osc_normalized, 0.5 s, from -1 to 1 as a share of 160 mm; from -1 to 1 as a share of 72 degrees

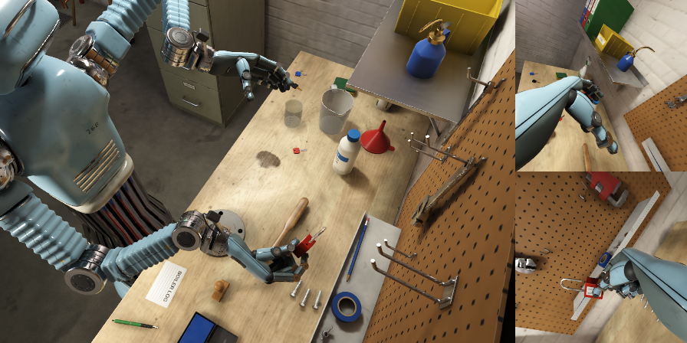R 677 25 1246, 49 87 -4, 84 -48 -25, 0, tips 18 70 126, 16 105 128, 7 69 78, -10 64 58, -22 63 51. L 441 334 1362, 83 -43 -35, -35 -90 28, 108, tips 16 -23 126, 25 -155 127, 7 -155 127, -11 -156 122, -28 -156 103. Camera 729 -253 2012, -26 47 -85, 88 48 0

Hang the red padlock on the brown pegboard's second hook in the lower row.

[0.461, 0.119, 0.429, 0.244, -0.095, 0.019, 1.00, -0.007, 0.003, -0.001, 0.000, 0.000, 0.000, 0.000, 0.000, 0.000, 0.000, 0.000, 0.000, 0.000, 0.000, 0.000, 0.000, 0.000, 0.000, 0.000, 0.000, 0.000, -1.00, 0.000, 0.000, 0.000, 0.000, 0.000, 0.000, 0.000, 0.000, 0.000, 0.000, 0.000, 0.000, 0.000, 0.000, 0.000]
